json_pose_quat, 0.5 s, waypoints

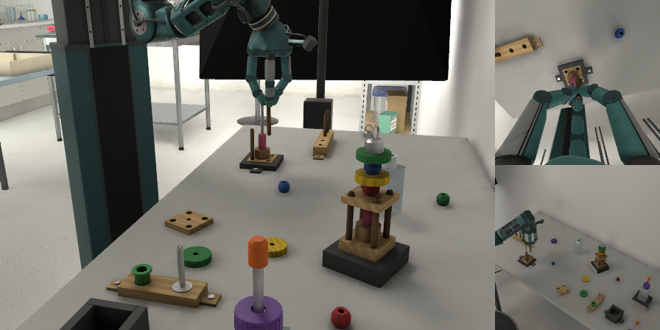R 420 127 156, 0 0 -100, -20 -98 0, 4, tips 0 -9 152, 9 5 152, -10 6 152. Base. Camera 1193 -589 372, -72 61 -33, 65 76 -1
{"arm": {"position": [0.420, 0.127, 0.156], "rotation": [0.000, -0.995, 0.100, 0.002], "gripper": 0.004, "thumb": [0.000, -0.009, 0.152], "index": [0.009, 0.005, 0.152], "middle": [-0.010, 0.006, 0.152]}, "base": [0.000, 0.000, 0.000]}

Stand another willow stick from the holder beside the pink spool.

{"arm": {"position": [0.420, 0.125, 0.113], "rotation": [0.000, -0.995, 0.099, 0.003], "gripper": 0.000, "thumb": [0.000, -0.001, 0.148], "index": [-0.002, -0.001, 0.146], "middle": [0.001, 0.000, 0.146]}}
